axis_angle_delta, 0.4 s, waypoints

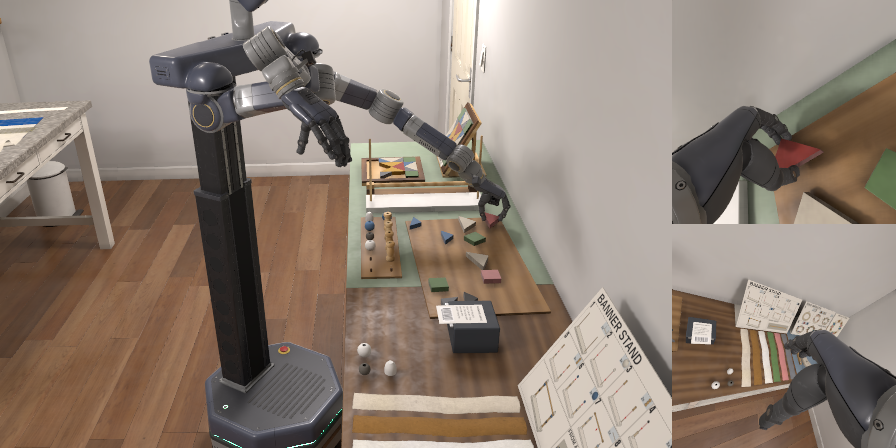R 546 -403 537, 3 0 -100, 100 -9 3, 96, tips 15 -12 123, 21 106 124, 4 106 125, -13 107 122, -28 104 102. L 651 435 40, 0 0 -100, -82 -57 0, 38, tips 15 -19 124, 24 -71 125, 6 -74 125, -9 -40 59, -21 -39 53. Base. Camera 1225 -1439 1009, -48 75 -46, 85 52 -4

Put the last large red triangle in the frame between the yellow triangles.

right position: -0.1 0.0 0.0; rotation: -0.49 0.26 0.83 0.3; thumb: 0.0 0.0 0.0
left position: -2.4 0.7 8.2; rotation: -0.04 0.02 -1.00 9.7; gripper: 2.3; thumb: 0.1 -1.2 -0.2; index: -0.1 0.4 -0.1; middle: 0.0 0.4 -0.1; ring: 0.0 -0.1 -0.2; little: 0.0 -0.1 -0.1
base: 0.0 0.0 0.0
